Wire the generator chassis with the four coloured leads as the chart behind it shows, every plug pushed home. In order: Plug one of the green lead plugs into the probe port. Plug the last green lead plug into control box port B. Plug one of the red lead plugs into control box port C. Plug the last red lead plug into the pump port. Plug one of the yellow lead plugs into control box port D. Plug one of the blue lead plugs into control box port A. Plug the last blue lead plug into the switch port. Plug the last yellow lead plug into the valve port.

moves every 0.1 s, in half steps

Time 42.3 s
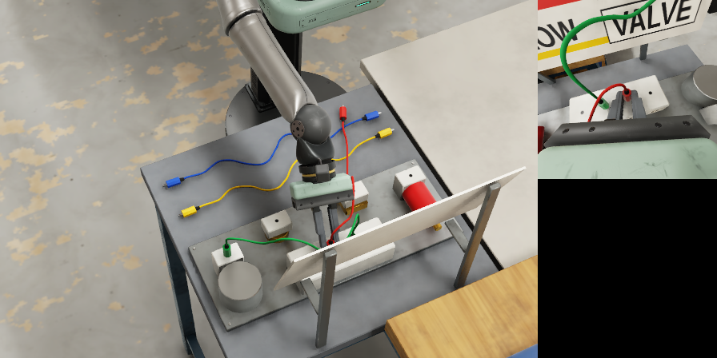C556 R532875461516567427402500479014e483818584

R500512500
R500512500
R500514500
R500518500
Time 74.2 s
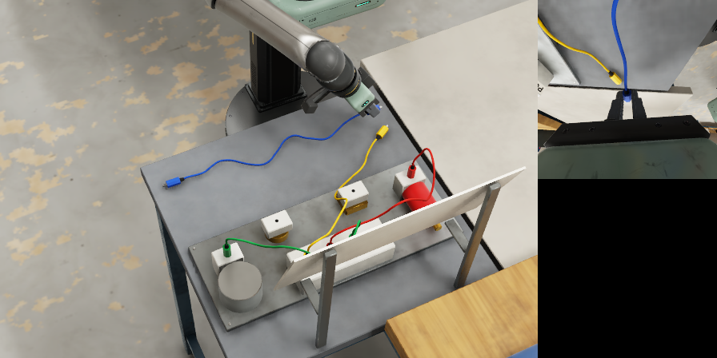C556 R559879548546587515449513585014e464816599

R494452429456470524500
R490456414455468522500
R487458402455468522500
R487464391454468525500
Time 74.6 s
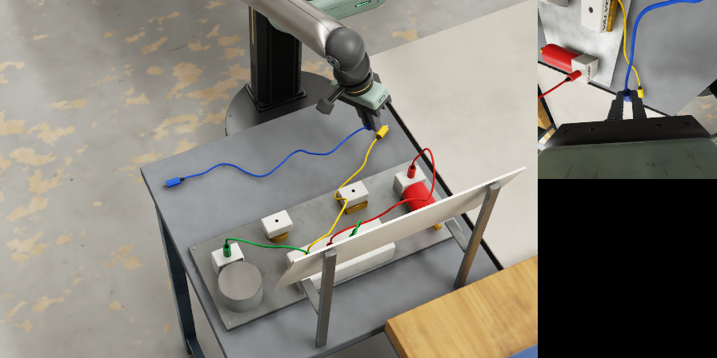C556 R556870528529595492427527562014e473807596

R489468384452468525500e544490476
R488474378452466525500
R488482378454466525500
R490490381453468523500
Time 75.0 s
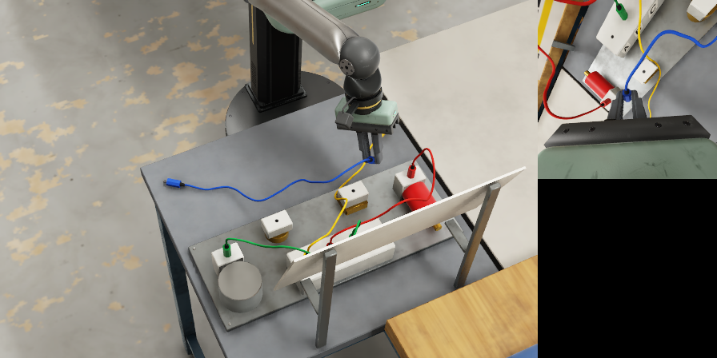C556 R554864501517592465409528530014e483806590

R490496388451468524500
R492502398451468524500
R496506409453468523500e507522484
R498512425453466523500e497522488
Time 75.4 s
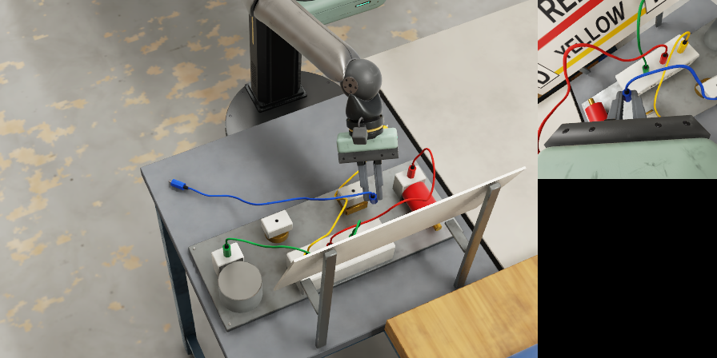C556 R553865480513578438401516498014e487810586

R500516440455468522500e495518493
R503516458465476516500
R503516471477482511500
R502512482486490508500
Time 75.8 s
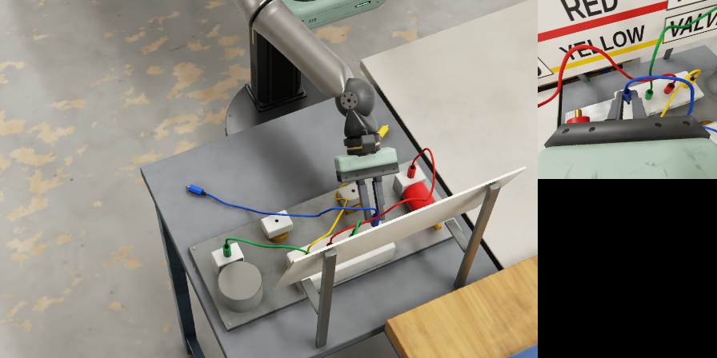C556 R553868471517563424402501479014e487813584

R501508491494496502500
hold
hold
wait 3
R500504500
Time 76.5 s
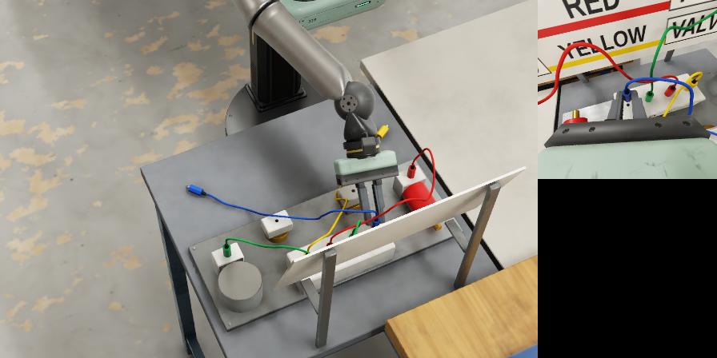C556 R553868470517562424402500479014e487814584

R500508500
R501510502
R503508503
R503508501
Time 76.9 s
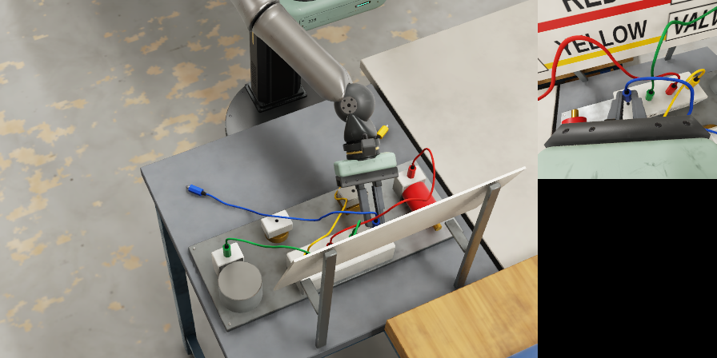C556 R553870470517562424402501479014e487814583

R501510502
R501510502
R500510500
R500512500
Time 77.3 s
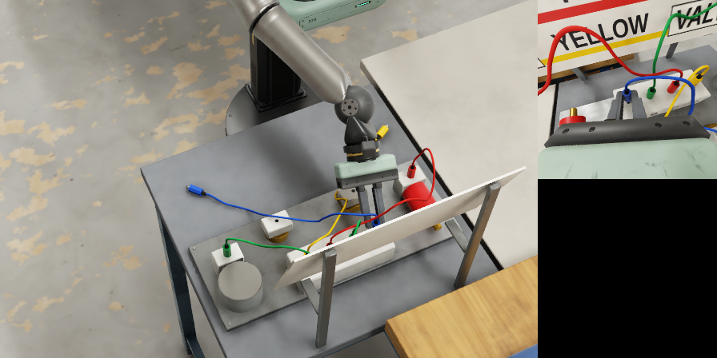C556 R554872471517562424402501479014e487815583

R500512500
R500510500
R500510500
R500512500
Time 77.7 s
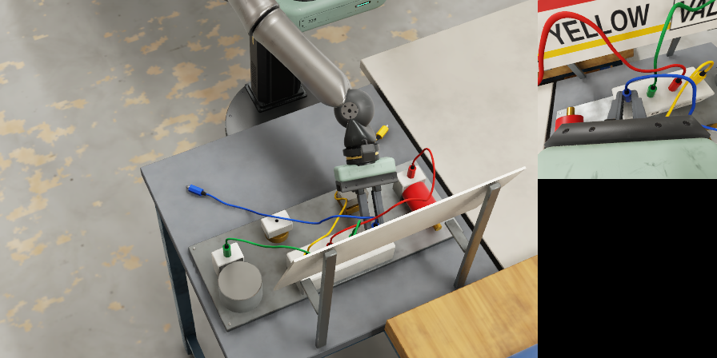C556 R553875471517562424402500479014e487816583

R502512499
R500514500
R500516500501500502500
R499520498
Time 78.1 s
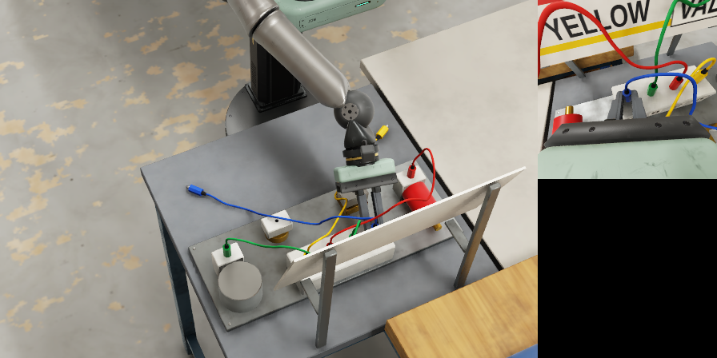C556 R553876471517561423402500479014e487817582

R501524497
R501524497
R499524498
R501502497500500500500
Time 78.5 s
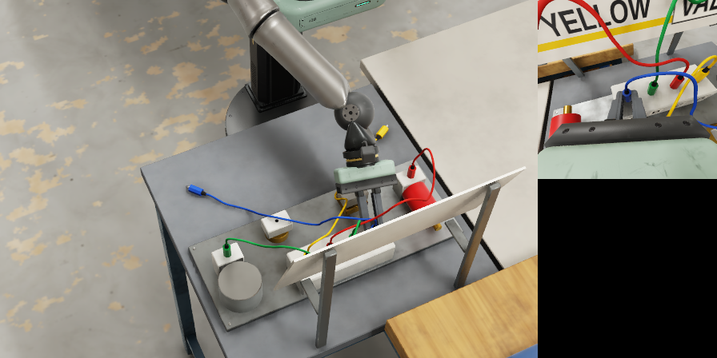C556 R553877471517561422402500479014e487818582

R501502497503500501500
hold
hold
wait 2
R499500498502500499500
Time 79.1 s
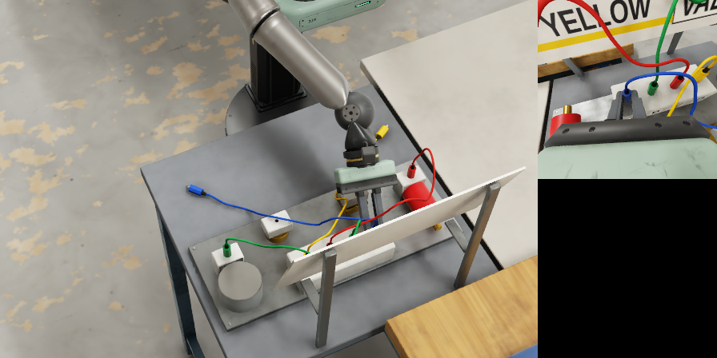C556 R554877471516562423402499479014e487817582

R499498498
hold
hold
R500498500500500500515
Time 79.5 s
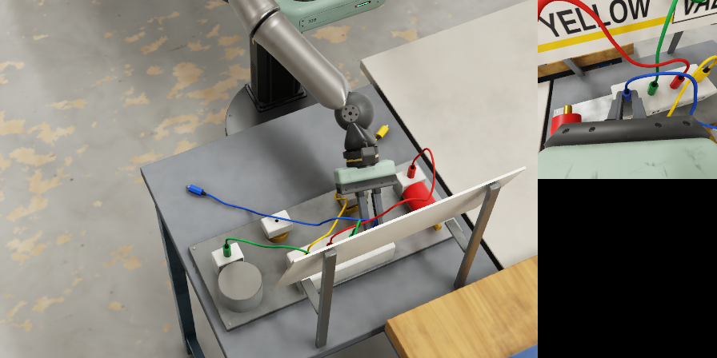C556 R553877471517562424402500479014e487817582

R500498500500500500512
hold
hold
R500492504
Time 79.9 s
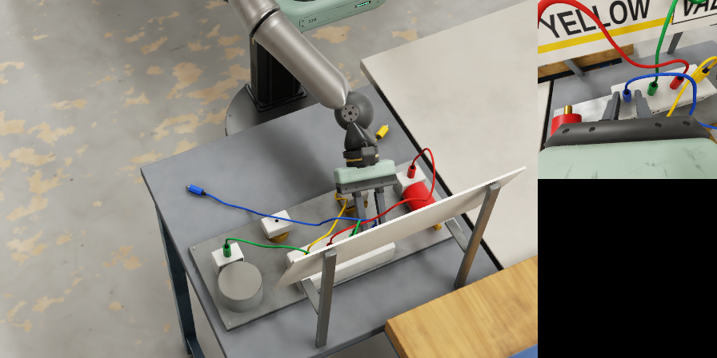C556 R553876471517562424402500479026e487817582

R497480514
R492466524
R488454530503498503500
R480448532509494507500
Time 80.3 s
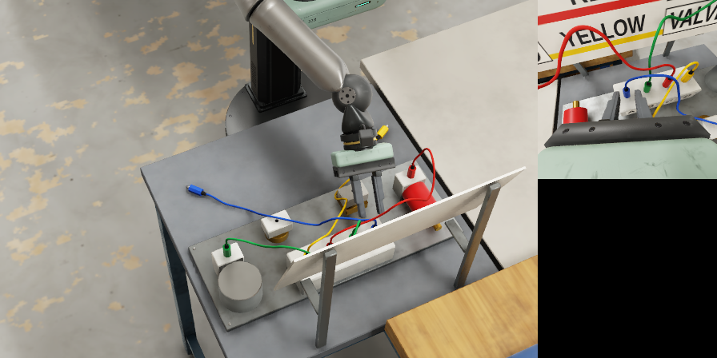C556 R551868476517564425403499477026e485810586

R470448533516490513500e486464529
R459452533523486521500e484476524
R449458533529482525500e489486515
R436464534534478527500e491494510
